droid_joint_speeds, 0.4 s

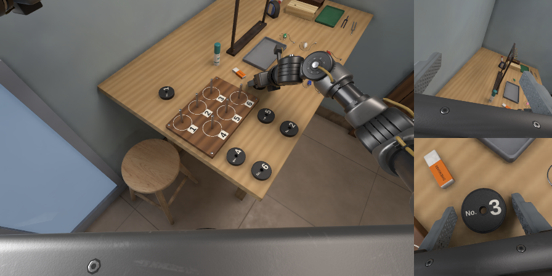R joints 51 28 -48 73 -47 -41 -104, 725 -226 18, 61 16 -78, 26 -97 0, 78. L joints 66 53 -26 136 -65 -40 -59, 574 249 458, 92 -39 -7, -38 -92 6, 110. Torso joints 726. Camera 118 -2 607, 51 -1 -86, -2 -100 0

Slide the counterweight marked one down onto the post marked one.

[0.09, 0.02, 0.09, 0.12, -0.28, -0.08, 0.20, 0.30, 0.00, 0.00, 0.00, 0.00, 0.00, 0.00, 0.00, 0.00, 0.000]
